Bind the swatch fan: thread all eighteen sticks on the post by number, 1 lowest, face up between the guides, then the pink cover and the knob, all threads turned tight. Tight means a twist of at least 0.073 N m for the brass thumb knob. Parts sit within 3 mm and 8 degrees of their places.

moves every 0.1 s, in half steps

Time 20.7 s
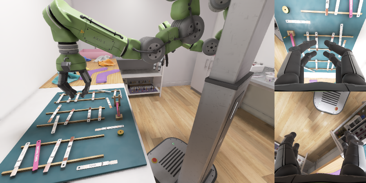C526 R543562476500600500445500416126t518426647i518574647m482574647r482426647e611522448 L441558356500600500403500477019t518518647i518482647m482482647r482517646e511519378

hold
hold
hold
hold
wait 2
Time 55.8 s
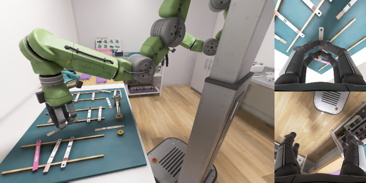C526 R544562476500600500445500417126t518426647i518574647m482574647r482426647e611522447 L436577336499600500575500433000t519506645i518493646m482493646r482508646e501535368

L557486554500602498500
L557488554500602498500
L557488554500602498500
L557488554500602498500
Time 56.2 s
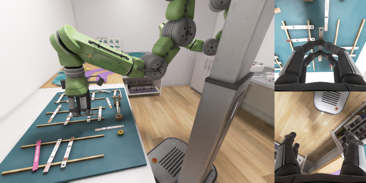C526 R544562476500600500445500417126t518426647i518574647m482574647r482426647e611522447 L448574348499600500508500400000t519506645i518493646m482493646r482508646e514536376

L557486554500602498500
L557488554500600498500
L557488554500600498500
L557488554500600498500
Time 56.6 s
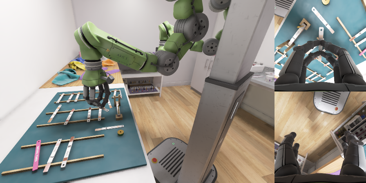C526 R544562476500600500445500417126t518426647i518574647m482574647r482426647e611522447 L460571360500600499437499423000t519506645i518493646m482493646r482508646e528533383

L555488552502594498500
L555488552502584498500
Re500502500 L553490550500566500500e565468513
L548494545500546500500
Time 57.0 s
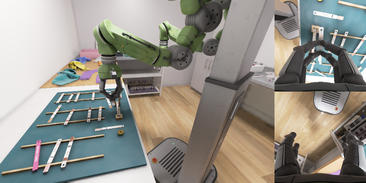C526 R544561476500600500445500417126t518426647i518574647m482574647r482426647e611522447 L472569371500600499405500469000t519506645i518493646m482493646r482508646e542528387

L536500536502524500500
L524508525502510498500
L511510511
L504510502
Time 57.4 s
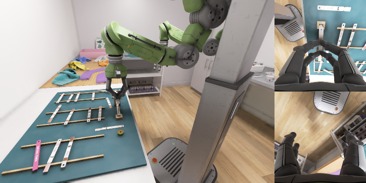C526 R544561476500600500445500417126t518426647i518574647m482574647r482426647e611522447 L476570376500600500403500477000t519506645i518493646m482493646r482508646e549527387

L502508498
L500506498
hold
L502502500
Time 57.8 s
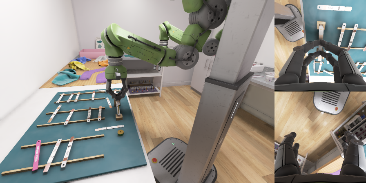C526 R544561476500600500445500417126t518426647i518574647m482574647r482426647e611522447 L476571375500600500403500477000t519506645i518493646m482493646r482508646e549527387

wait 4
L500500500
hold
L500500498
L500500498
hold
hold
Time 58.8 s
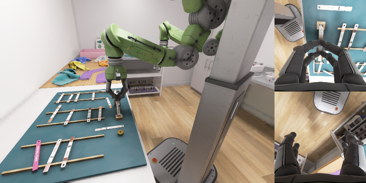C526 R544562476500600500445500417126t518426647i518574647m482574647r482426647e611522447 L476572375500600500403500477000t519506645i518493646m482493646r482508646e549527387

L502502500
L502504500500502500500
L500508498
L500512498
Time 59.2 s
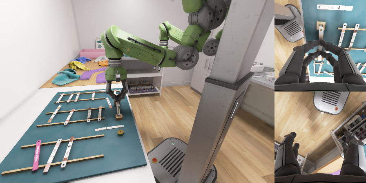C526 R544562476500600500445500417126t518426647i518574647m482574647r482426647e611522447 L476573375501600500403501477000t519506645i518493646m482493646r482508646e549528387

L502518500
L502524500
L500528500
L500532500
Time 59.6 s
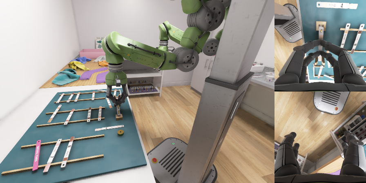C526 R544561476500600500445500417126t518426647i518574647m482574647r482426647e611522447 L476579375501600500403501477000t519506645i518493646m482493646r482508646e550530387

L502532500
L502528500
L502518500
L500508498
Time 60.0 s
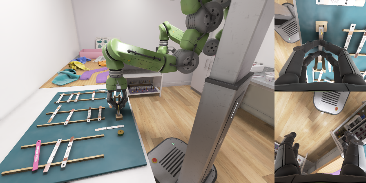C526 R544562476500600500445500417126t518426647i518574647m482574647r482426647e611522447 L476584375501600500403501477000t519506645i518493646m482493646r482508646e551532387

hold
hold
L502500500
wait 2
Lm500515492
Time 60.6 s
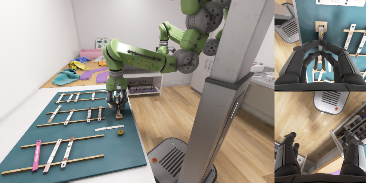C526 R544562476500600500445500417126t518426647i518574647m482574647r482426647e611522447 L476584375500600500403500477000t519506645i518493646m482493646r482508646e551532387

L500502500t500494497i500511495m500510495r500488494
Lt500502500i500501499m500501499r500498498
L502498500t500507501i500494501m500495501r500505500
L502486500t500507501i500493501m500493501r500506500
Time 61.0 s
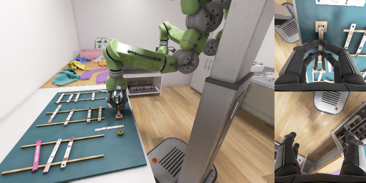C526 R544562476500600500445500417126t518426647i518574647m482574647r482426647e611522447 L476584375501600500403501477000t519508645i518493646m482492645r482508645e551532387

L500470500r500506501
L500464498r500503501
L500468498i500499500m500499500
L502480500
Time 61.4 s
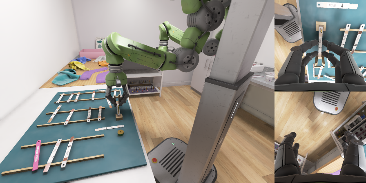C526 R544562476500600500445500417126t518426647i518574647m482574647r482426647e611522447 L476578375500600500403500477010t519513646i518487647m482486647r482514647e550530387

hold
hold
hold
L500496500i500501500m500501500r500499500
L500490500
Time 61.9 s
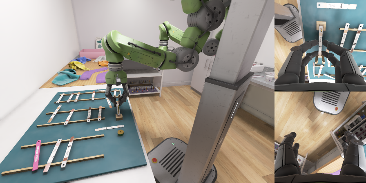C526 R544562476500600500445500417126t518426647i518574647m482574647r482426647e611522447 L476577375500600500403500477010t519513646i518487647m482486647r482514647e550530387

L502482498
L502476498
L501468494
L497466486
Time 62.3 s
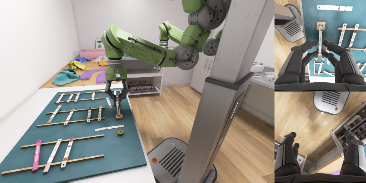C526 R544562476500600500445500417126t518426647i518574647m482574647r482426647e611522447 L476572375500600500403500477009t519513646i518488646m482487646r482513647e549527387

L497478470
L494494457
L493510453500494500500
L493520453498484500500
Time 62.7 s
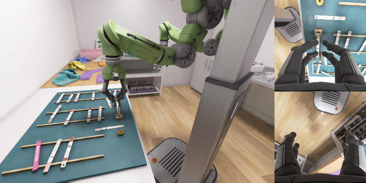C526 R544562476500600500445500417126t518426647i518574647m482574647r482426647e611522447 L475570367500600501403501476009t519513646i518488646m482487646r482513647e545526388

L495524455498454500500
L495524455500426502500
L494524457500408502500
L494524457498400500500
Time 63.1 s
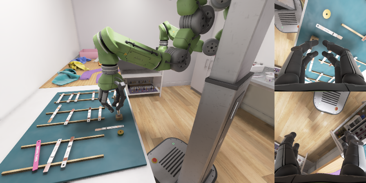C526 R544561476500600500445500417126t518426647i518574647m482574647r482426647e611522447 L473575357500600501426500432009t519513646i518488646m482487646r482513647e541531388

L494524459498396500500
L496524463500398500500
L495522467500404500500
L497520472500412500500
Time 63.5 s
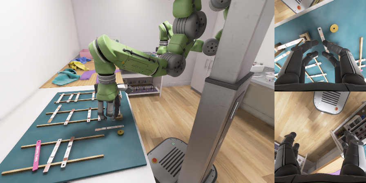C526 R544561476500600500445500417126t518426647i518574647m482574647r482426647e611522447 L472581349500600501493501400009t519513646i518488646m482487646r482513647e536536386

L498516482500442500500
L501514490498472500500
L501512494
L502512498500498500500
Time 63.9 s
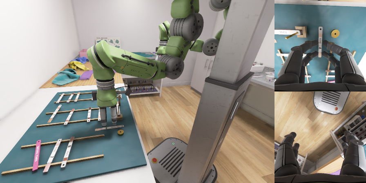C526 R544561476500600500445500417126t518426647i518574647m482574647r482426647e611522447 L472585346500600500522500402009t519513646i518488646m482487646r482513647e535538386

L502508500
L502506500
hold
hold
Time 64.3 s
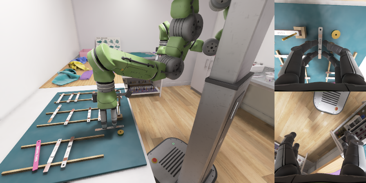C526 R544561476500600500445500417126t518426647i518574647m482574647r482426647e611522447 L472586346500600500522500402009t519513646i518488646m482487646r482513647e535539386

hold
L500506500
L500516500
L500518500
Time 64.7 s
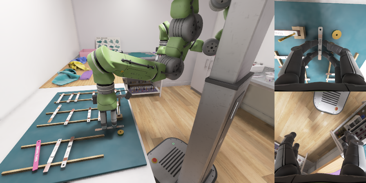C526 R544561476500600500445500417126t518426647i518574647m482574647r482426647e611522447 L472588346500600500522500402009t519513646i518488646m482487646r482513647e535539386

L502516502
hold
L502502500
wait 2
Lt500496500i500505500m500505500r500495500
